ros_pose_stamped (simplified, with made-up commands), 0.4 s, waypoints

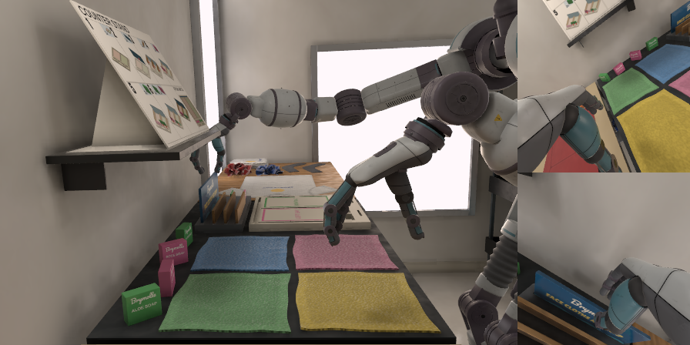R 987 -219 185, 0 0 -100, 100 0 0, 37, tips 21 29 153, 30 87 155, 6 87 154. L 553 549 196, -1 1 -100, -100 0 1, 119, tips 21 14 152, 30 -130 154, 6 -130 154. Base. Camera 703 1246 434, 7 -98 -18, -100 -6 -4
right_pose: {position: {x: 0.9869, y: -0.2191, z: 0.1847}, orientation: {x: 0.708, y: 0.706, z: 0.000, w: 0.002}}
right_gripper: {position: 0.0373}
right_thumb: {thumb_x: 0.0213, thumb_y: 0.0293, thumb_z: 0.1529}
right_index: {index_x: 0.0296, index_y: 0.0867, index_z: 0.1547}
right_middle: {middle_x: 0.0060, middle_y: 0.0874, middle_z: 0.1543}
left_pose: {position: {x: 0.5528, y: 0.5489, z: 0.1960}, orientation: {x: 0.707, y: -0.707, z: -0.004, w: 0.000}}
left_gripper: {position: 0.1190}
left_thumb: {thumb_x: 0.0214, thumb_y: 0.0135, thumb_z: 0.1519}
left_index: {index_x: 0.0299, index_y: -0.1296, index_z: 0.1536}
left_middle: {middle_x: 0.0058, middle_y: -0.1301, middle_z: 0.1545}
base: {forward: 0.0000, left: 0.0000, turn_left: 0.000}

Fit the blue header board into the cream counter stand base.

right_pose: {position: {x: 0.9893, y: -0.2187, z: 0.1410}, orientation: {x: 0.708, y: 0.706, z: -0.001, w: 0.004}}
right_gripper: {position: 0.0377}
right_thumb: {thumb_x: 0.0207, thumb_y: 0.0284, thumb_z: 0.1532}
right_index: {index_x: 0.0296, index_y: 0.0865, index_z: 0.1543}
right_middle: {middle_x: 0.0060, middle_y: 0.0867, middle_z: 0.1545}
left_pose: {position: {x: 0.5530, y: 0.5486, z: 0.1962}, orientation: {x: 0.707, y: -0.707, z: -0.004, w: 0.000}}
base: {forward: 0.0001, left: 0.0000, turn_left: 0.000}
